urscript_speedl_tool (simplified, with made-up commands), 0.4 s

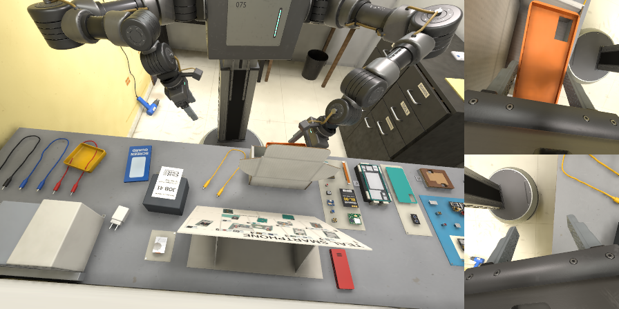R -101 551 559, 38 92 7, 19 0 -98, 80. L 267 602 427, -38 92 -1, -2 0 100, 74. Base. Camera 1584, 6 83 55, 100 -7 0

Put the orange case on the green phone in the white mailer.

right: speedl(in_tool([0.000, 0.000, 0.000, 0.00, 0.00, 0.00]), a=5)
right: rq_move(70)
left: speedl(in_tool([0.002, -0.011, 0.024, -0.06, 0.00, 0.13]), a=5)
left: rq_move(89)
set_base([0.000, 0.000, 0.000])
